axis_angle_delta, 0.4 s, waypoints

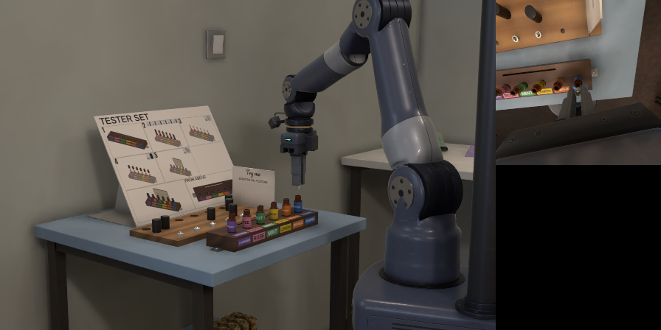R 394 -282 913, 0 0 -100, -17 -99 0, 12. Base. Camera -87 1387 1240, 34 -93 -16, -94 -34 0

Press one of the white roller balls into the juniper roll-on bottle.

position: 0.1 0.0 -0.9; gripper: 0.0
base: 0.0 0.0 0.0
